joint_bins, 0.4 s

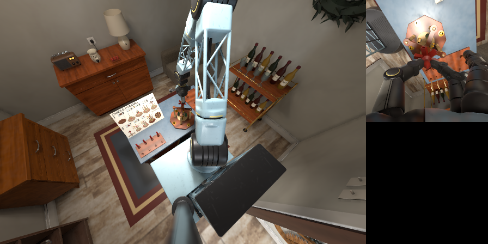R joints 34 39 13 122 -26 20 26, 559 -216 324, 2 -2 -100, 91 -42 3, 10, tips 0 -18 175, 30 94 176, 0 16 177, -30 103 173. Torso joints 757. Camera -6 165 1150, 40 -28 -87, -57 -82 0

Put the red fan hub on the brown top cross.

126 131 126 128 127 125 129 0 128 128 128 128 128 128 128 128 128 128 128 128 128
